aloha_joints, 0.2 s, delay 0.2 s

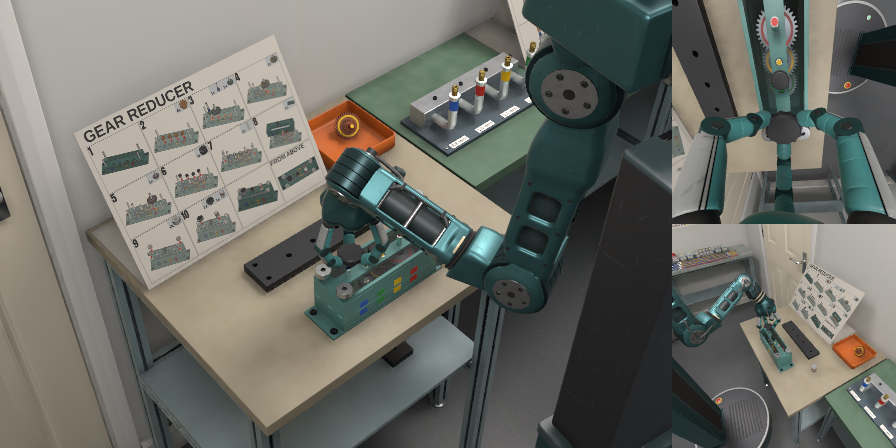R joints -30 -2 114 -33 -88 -130, 385 107 133, 0 -1 -100, -90 45 0, 34, tips 0 -25 151, 22 13 151, -22 13 152. Torso joints 824. Base. Camera -499 666 1243, 61 -36 -71, -52 -85 -1
[-0.526, -0.031, 1.994, -0.574, -1.538, -2.263, 0.23, 0.000, -0.025, 0.151, 0.022, 0.013, 0.151, -0.022, 0.013, 0.152, 0.824, 0.000, 0.000, 0.000]

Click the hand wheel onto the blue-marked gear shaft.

[-0.538, -0.033, 1.982, -0.566, -1.524, -2.251, 0.13, 0.000, -0.003, 0.140, -0.007, -0.004, 0.133, 0.008, -0.005, 0.132, 0.824, 0.000, 0.000, 0.000]
